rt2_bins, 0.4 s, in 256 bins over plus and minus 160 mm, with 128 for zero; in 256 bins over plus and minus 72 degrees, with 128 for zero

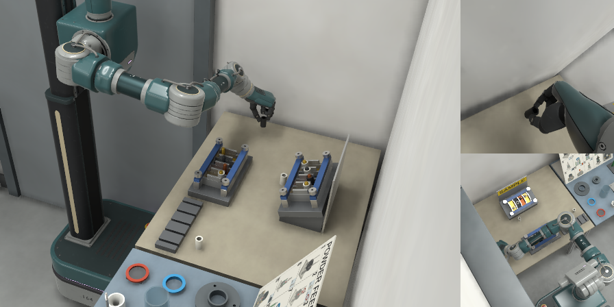R 526 209 61, 10 6 -99, 86 49 12, 7, tips 15 32 124, 16 62 125, 6 45 63, -10 42 56, -22 42 51. Base. Camera 909 -1338 1170, -24 74 -63, 94 34 5

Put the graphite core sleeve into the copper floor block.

0 127 112 172 128 128 124 255 128 128 128 128 128 128 128 128 128 128 128 128 128 128 128 128 128 128
